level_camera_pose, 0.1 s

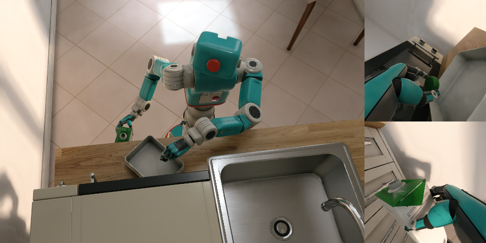R -180 1418 692, 2 31 -95, -100 0 -2, 51, tips 9 -3 82, 14 58 83, 3 57 83, -9 54 80, -18 57 72. L 7 1053 429, -49 81 -32, 67 58 45, 14, tips 11 -14 82, 11 -45 83, 4 -30 42, -7 -29 37, -14 -28 34. Camera 2053, 5 88 47, 100 -6 0
R455855423502531405400500498051t500500500i500500500m500500500r500500500l500500500 L502763357451581468567558545014t500500500i500500500m500500500r500500500l500500500

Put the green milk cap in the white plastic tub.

R455855423502531405400500498036t500520501i499490499m500493499r500498500 L499767354457585470569552550001t501485496i502516495r500501500
